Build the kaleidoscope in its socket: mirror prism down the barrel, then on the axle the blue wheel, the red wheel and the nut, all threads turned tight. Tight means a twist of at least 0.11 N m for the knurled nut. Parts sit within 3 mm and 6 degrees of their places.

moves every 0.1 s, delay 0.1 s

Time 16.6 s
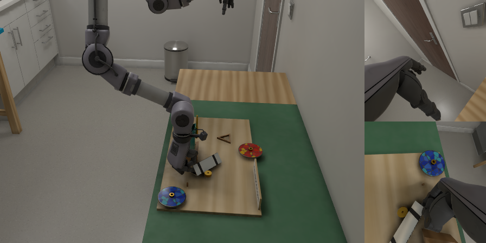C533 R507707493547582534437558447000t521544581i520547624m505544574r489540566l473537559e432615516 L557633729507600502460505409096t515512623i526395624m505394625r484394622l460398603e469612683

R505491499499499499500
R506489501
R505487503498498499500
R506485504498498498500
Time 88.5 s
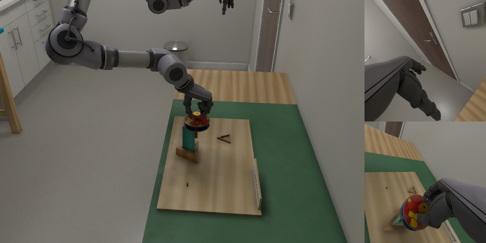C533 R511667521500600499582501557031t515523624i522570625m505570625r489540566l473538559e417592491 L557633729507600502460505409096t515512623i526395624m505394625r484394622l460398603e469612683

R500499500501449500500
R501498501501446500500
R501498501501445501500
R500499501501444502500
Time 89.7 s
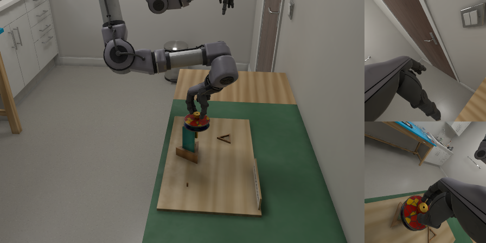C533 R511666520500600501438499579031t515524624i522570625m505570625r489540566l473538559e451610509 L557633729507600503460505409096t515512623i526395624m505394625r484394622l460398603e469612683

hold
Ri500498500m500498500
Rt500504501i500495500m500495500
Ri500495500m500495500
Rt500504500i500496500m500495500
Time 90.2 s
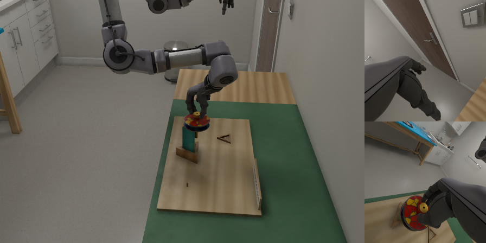C533 R511666521500600500438500579028t515524624i522567625m505567626r489540566l473538559e451610509 L557633729507600502460505409096t515512623i526395624m505394625r484394622l460398603e469612683

Ri500499500m500499500
Rt500509498i500495499m500496499r500500499
Rt501516496i499492498m500493497r500500497l500500498
Rt502520494i499489497m500491496
R500500500500502500500t502517495i499491497m500493497r500500497l500500497
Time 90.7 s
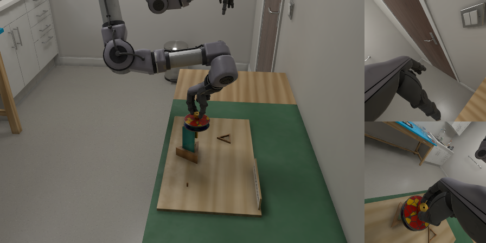C533 R511666520500600500438500579018t515529624i522563625m505562625r489540565l473538559e451610509 L557633729507600503460505409096t515512623i526395624m505394625r484394622l460398603e469612683

R500500500500511500500t502515496r500500497
R500500500500524500500t502512497i499493498m500495498l500500498
R500500499500538500500t502511497i500494498r500500497l500500498
R499501499500549500500t502509498i500495499m500497499l500500498
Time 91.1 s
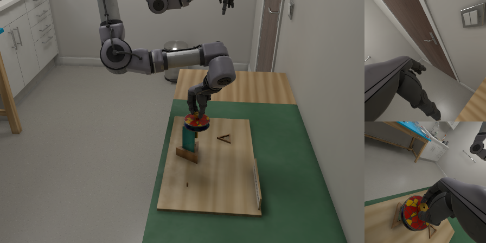C533 R511666521500600500451500587017t514530624i522563625m505562625r489540561l473538555e448608505 L557633729507600502460505409096t515512623i526395624m505394625r484394622l460398603e469612683

R499500500500555500500t502508498r500501497l500501498
R499500500500557499500t502507498i500496499m500498499l500501498
R500501500501555499500r500501499
R500501500501553499500t501506499m500498500r500501500l500501499
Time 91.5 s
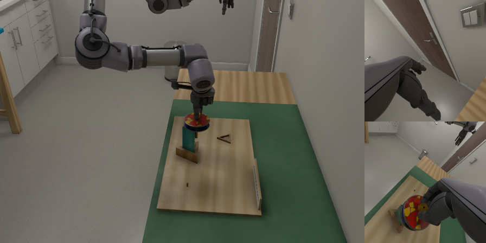C533 R511666520499600499522501598018t515529624i522564626m505562625r488541557l473539553e433595490 L557633729507600502460505409096t515512623i526395624m505394625r484394622l460398603e469612683

R500500500500549499500t501507498i500495498m500497499l500501500
R500500501500549499500t501509498i499494499m500496499l500501500
R500500501500549499500r500501499l500501499
R501500501499552499500t502510498
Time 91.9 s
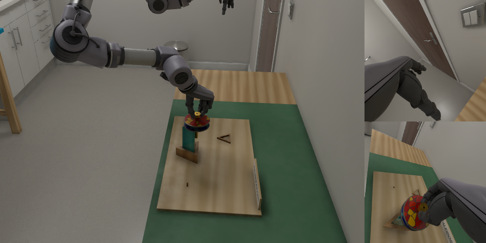C533 R511666520498600500581501559018t515529624i522564625m505562625r488542557l472540552e418591490 L557633729507600502460505409096t515512623i526395624m505394625r484394622l460398603e469612683

R500501500499554499500t502509498
R500500500499555499500t502507498i500495498m500498499
R500500500499557500500t502506499i500496499r500499501l500499501
R501500500498556500500t501504499i500497499m500499500r500499502l500499502
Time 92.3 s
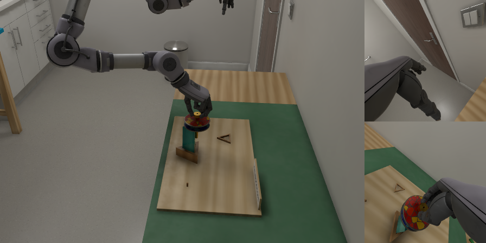C533 R511666521499600501599501489018t515529624i522563626m505562625r488543557l472540551e407607512 L557633729507600502460505409096t515512623i526395624m505394625r484394622l460398603e469612683

R501500500498556500500t501505499r500499503l500499502
R500500500499556500500l500499502
R500500500499557501500r500499502
R500500500499555501500
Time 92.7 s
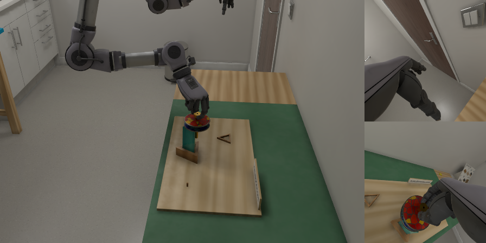C533 R512666520500600501562501422019t515529624i522563626m505562625r488542559l473539553e414621540 L557633729507600503460505409096t515512623i526395624m505394625r484394622l460398603e469612683

R501500500499555501500t501504499l500500501
R500500500499554501500r500500501
R500499500499546502500l500500501
R500499500499535502500t502506499
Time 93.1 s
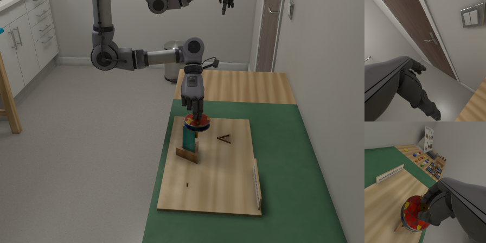C533 R512666520501600501490501401019t515528624i522563625m505562625r488541561l473539555e432625551 L557633729507600503460505409096t515512623i526395624m505394625r484394622l460398603e469612683

R500500500499520501500t502507499r500500499
Rl500500499
R499500500
Rt501505499
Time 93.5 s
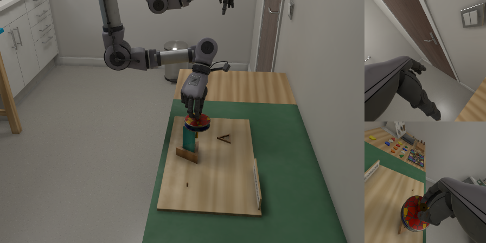C533 R512666520500600500459500409019t515529625i522564625m505562626r488541560l473539555e441625552 L557633729507600503460505409096t515512623i526395624m505394625r484394622l460398603e469612683

Rt501503499i500498499
R500500500500499500500t500501500i500499500m500499500
R500500500500496500500t500501500i500501500m500501500
R500500500501488500500t500499500
R500500500501479500500i500501500m500501500
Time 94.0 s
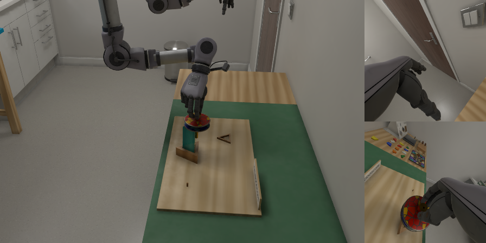C533 R512666520500600500462500407021t515528625i522565626m505563626r488541560l473538554e441625552 L557633729507600502460505409096t515512623i526395624m505394625r484394622l460398603e469612683

R500500500500466500500t500499500i500501500m500502500
R500500500500454500500t500497500i500503500m500503500
R499500500500447500500t500495500i501505500m500507500r500500502l500500502
R499500500500445499500t500497500m500505500r500499504l500499503
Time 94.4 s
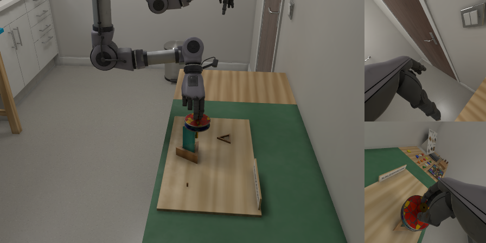C533 R512666520499600501515501401026t515526625i522567626m505566626r488541560l473539554e429625551 L557633729507600502460505409096t515512623i526395624m505394625r484394622l460398603e469612683

R500500500500445499500i500502500r500499504l500499504
R500500500500444499500r500499503
R500499500501445499500r500500502l500500502
R500499500501444499500
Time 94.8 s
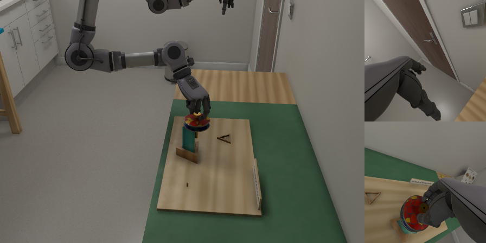C533 R512667520499600499580500440032t515523625i523570626m505570626r489540565l473538558e412619537 L557633729507600502460505409096t515512623i526395624m505394625r484394622l460398603e469612683

R500499500501444499500
R500500500501444500500
R500500500502446500500
R500499499502447500500
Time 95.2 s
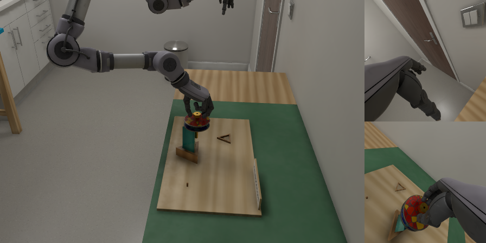C533 R511667521499600499599501514032t515523625i523570626m505570626r489540566l473538559e408605509 L557633729507600502460505409096t515512623i526395624m505394625r484394622l460398603e469612683

R500499499501450500500
R500499500501452500500
R500500500501451501500
R500499499501448501500
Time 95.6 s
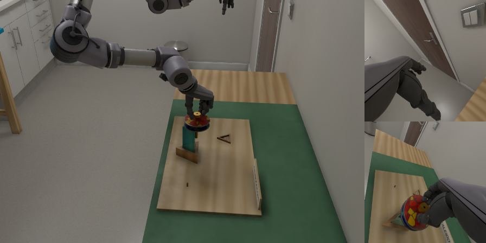C533 R511667521500600499566501575032t515523625i523570626m505570626r489540566l473538559e420591489 L557633729507600503460505409096t515512623i526395624m505394625r484394622l460398603e469612683

R501498501502446501500
R501498501502444501500
R501499501501444501500
R500499500500446501500
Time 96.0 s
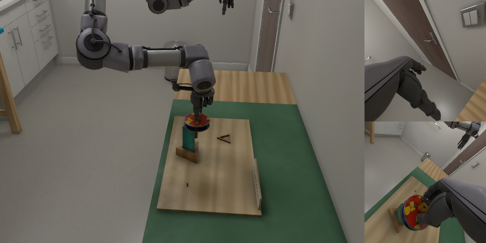C533 R511667520501600500497500600032t515523625i523570626m505570626r489540566l473538559e435597492 L557633729507600503460505409096t515512623i526395624m505394625r484394622l460398603e469612683

R500499501500453501500
R500499501500464502500
R500499500500479502500
R500499500
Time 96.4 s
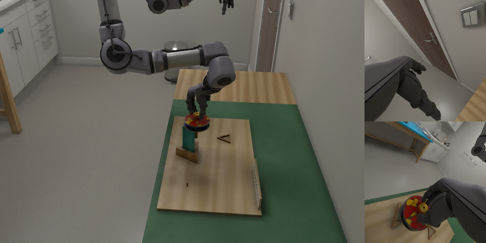C533 R511666521500600501441499581032t515523625i523570626m505570626r489540566l473538559e449609507 L557633729507600503460505409096t515512623i526395624m505394625r484394622l460398603e469612683

hold
hold
Rt500503500i500498500m500498500
Rt500506500i499494500m500494500
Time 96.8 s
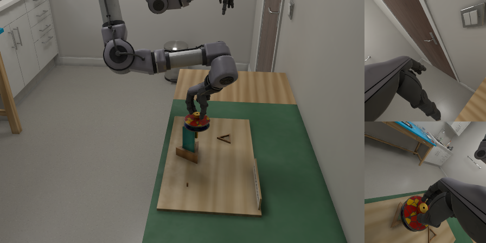C533 R511666521500600501439499579031t515523625i523570626m505570626r489540566l473538559e451610509 L557633729507600503460505409096t515512623i526395624m505394625r484394622l460398603e469612683

Rt500506500
Rt500505499i500497499m500498499
Rt501513496i500494498m500495497r500500498l500500499
Rm500495498r500500497l500500497
R500500500500501500500t502515496i499492498m500493498r500500497
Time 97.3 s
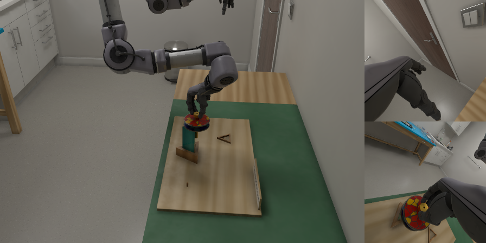C533 R511666520499600501439499579019t515531624i522565625m505564625r489540564l473538559e451610509 L557633729507600503460505409096t515512623i526395624m505394625r484394622l460398603e469612683

R500500500500510500500t502517494i499490497m500491497r500500497l500500498
R500500500499522500500m500492497r500500497l500500498
R499500499499536500500m500492497r500500497l500500498
R500500500500548499500t502517495r500501497l500500498
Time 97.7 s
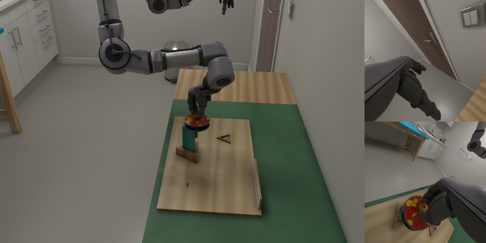C533 R511666521499600500456500590017t515531624i522564625m505563625r489540560l473538555e448608506 L557633729507600502460505409096t515512623i526395624m505394625r484394622l460398603e469612683

R500500499500555499500r500501497l500501498
R500500500500556499500
R500500500501554499500t503516495i499492498m500493497r500501498l500501498
R500500500501552499500t503515496
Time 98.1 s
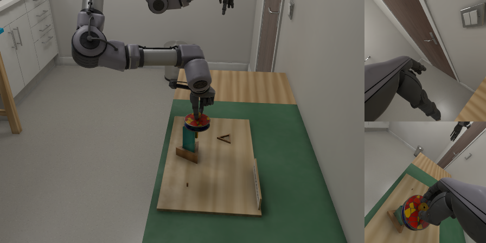C533 R511666520499600499530501595017t514531624i522564625m505563625r488541557l473539553e433595490 L557633729507600502460505409096t515512623i526395624m505394625r484394622l460398603e469612683

R500500500500550499500t502514496i499493498m500494498r500501499l500501498
R500500501500548499500t502513496
R500500501500549499500t502512496m500495498r500501500l500501499
R500500501499552499500t502511497i499494498
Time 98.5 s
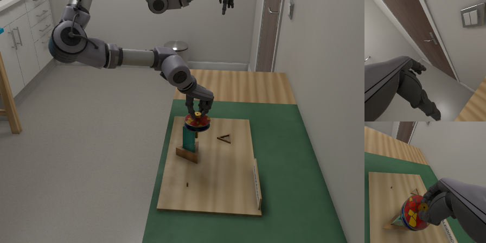C533 R511666520499600501584501554018t515531624i522564625m505563625r488542556l472540551e419591490 L557633729507600502460505409096t515512623i526395624m505394625r484394622l460398603e469612683

R500500501499554499500
R500500501499556499500t502513496
R501500499499556500500t502514496i499493498
R501500500499555500500
